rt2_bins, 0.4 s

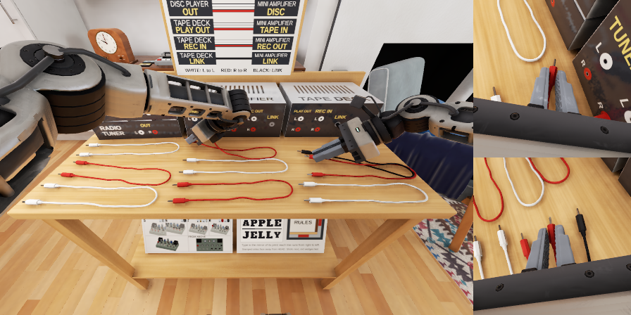R 486 -232 34, 17 72 -67, 97 -24 0, 11. L 579 131 30, 34 66 -67, 89 -46 -1, 11. Base. Head -1 41. Camera 124 -1 344, 76 -1 -66, -2 -100 0

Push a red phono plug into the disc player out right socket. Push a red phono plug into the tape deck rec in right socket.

0 134 123 158 129 128 71 254 127 132 152 128 128 84 255 128 128 128 128 128
